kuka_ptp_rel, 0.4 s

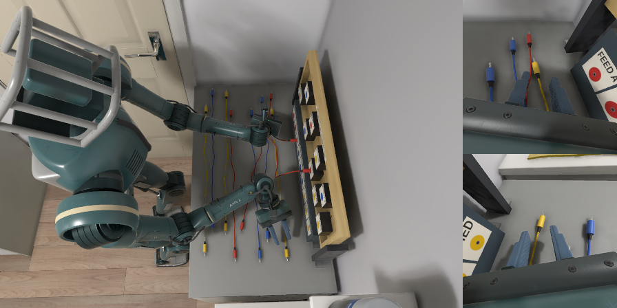R joints 25 -4 -17 73 -50 -98 -93, 522 -267 41, 19 -77 -61, -97 -24 0, 34. L joints 33 -5 -27 61 -42 -87 -95, 592 212 42, 41 69 -60, 86 -52 0, 34. Torso joints 425. Base. Camera 342 -460 1173, 5 43 -90, 98 -17 -3

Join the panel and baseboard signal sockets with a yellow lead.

R: PTP_REL {A1 0.18, A2 2.42, A3 1.64, A4 -1.57, A5 1.77, A6 3.09, A7 0.07}
L: PTP_REL {A1 0.91, A2 1.57, A3 0.95, A4 -2.53, A5 1.07, A6 2.90, A7 0.40}
L: GRIP(29.9)
